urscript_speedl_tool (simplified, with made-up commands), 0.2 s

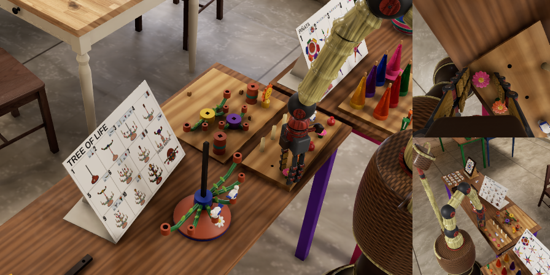R 316 1338 1259, 0 100 -1, -42 0 91, 50. Base. Camera 1387, 3 69 72, 100 -4 0

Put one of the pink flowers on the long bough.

speedl(in_tool([0.002, 0.001, -0.001, 0.00, 0.00, 0.00]), a=5)
rq_move(205)
set_base([0.000, 0.000, 0.00])
